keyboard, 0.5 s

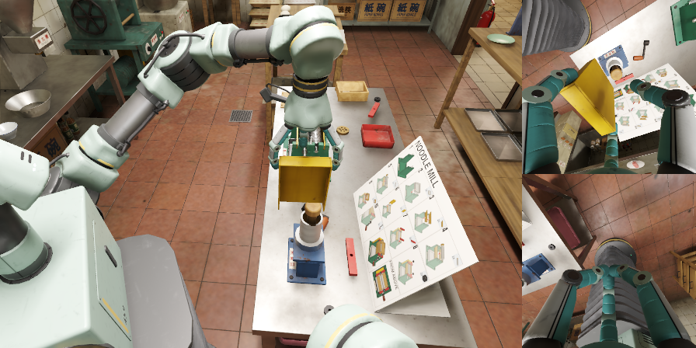R 76 541 86, 0 100 0, -86 0 -52, 0, tips 0 -8 146, 6 5 147, -7 4 146. L 77 434 509, 0 100 0, 6 0 100, 95, tips 0 43 147, 57 -24 147, -58 -25 147. Base. Camera 853, -2 69 72, 100 3 0

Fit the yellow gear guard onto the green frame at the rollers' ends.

L> d4 f8 w8 e1 x15
